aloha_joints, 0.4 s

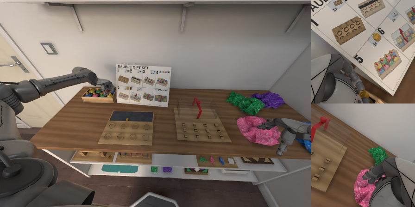R joints 52 108 -59 125 -106 45 -134, 478 -400 959, 0 0 -100, 100 0 0, 104, tips 9 -10 133, 25 112 135, 6 113 135, -11 113 131. L joints 50 81 -57 87 94 -43 -6, 684 529 887, 0 -2 -100, -94 35 -1, 3, tips 18 -37 122, 18 -66 123, 7 -48 68, -11 -46 61. Torso joints 668. Base. Head 14 42. Camera 135 21 1373, 72 18 -67, 24 -97 0
[0.869, 1.408, -0.989, 1.514, 1.646, -0.748, -0.097, 0.03, 0.018, -0.037, 0.122, 0.018, -0.066, 0.123, 0.007, -0.048, 0.068, -0.011, -0.046, 0.061, 0.901, 1.880, -1.026, 2.178, -1.850, 0.786, -2.342, 1.00, 0.009, -0.010, 0.133, 0.025, 0.112, 0.135, 0.006, 0.113, 0.135, -0.011, 0.113, 0.131, 0.668, 0.000, 0.000, 0.000, 0.244, 0.732]

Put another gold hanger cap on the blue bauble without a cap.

[1.003, 1.184, -0.952, 1.040, 1.701, -0.888, -0.346, 0.00, 0.017, -0.044, 0.120, 0.019, -0.060, 0.120, 0.007, -0.049, 0.068, -0.011, -0.045, 0.061, 0.901, 1.883, -1.026, 2.180, -1.848, 0.785, -2.341, 1.00, 0.009, -0.010, 0.133, 0.025, 0.112, 0.135, 0.007, 0.113, 0.135, -0.011, 0.113, 0.131, 0.667, 0.000, 0.000, 0.000, 0.244, 0.733]
